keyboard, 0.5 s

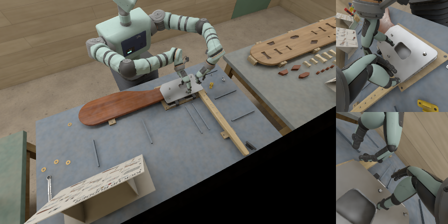R 93 756 635, 6 99 -14, 43 -15 -89, 74, tips 13 -4 104, 17 83 106, 3 83 105. L 191 741 679, 22 97 13, 84 -26 47, 12, tips 13 -27 104, 18 -52 105, 3 -51 105. Base. Camera 845, -2 85 52, 100 3 0

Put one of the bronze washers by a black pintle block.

R> r7 w1 x1 middle 0 -7 -1
